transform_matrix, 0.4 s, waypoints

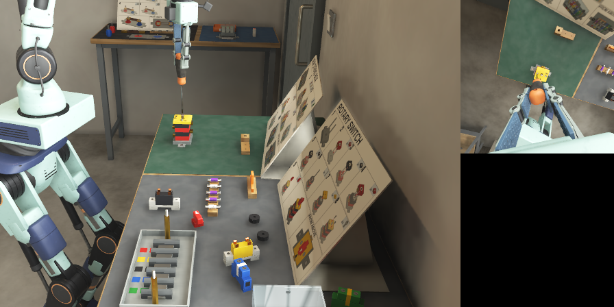R 383 241 271, -3 -2 -100, 77 -64 -1, 31. Base. Camera 956 -1118 681, -25 86 -45, 96 30 2
matrix: 0.640 0.768 -0.033 0.383 0.768 -0.640 -0.020 0.241 -0.037 -0.013 -0.999 0.271; gripper: 0.031
base: 0.000 0.000 0.000

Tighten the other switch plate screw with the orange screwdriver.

matrix: 0.804 0.594 -0.030 0.383 0.594 -0.805 -0.014 0.242 -0.033 -0.007 -0.999 0.263; gripper: 0.022
